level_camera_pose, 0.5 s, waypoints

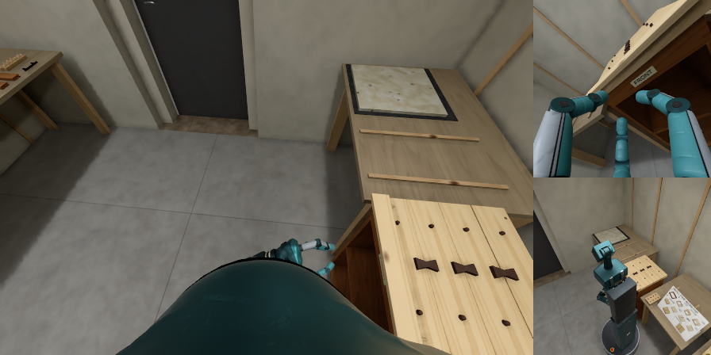R 188 701 209, 99 11 10, -8 96 -26, 48, tips 0 -32 152, 28 16 153, -28 16 153. Base. Camera 798, 0 82 58, 100 0 0
R547675302599511510492596474048t500500500i500500500m500500500 B500500500

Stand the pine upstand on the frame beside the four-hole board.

R589676297599499486501600500048
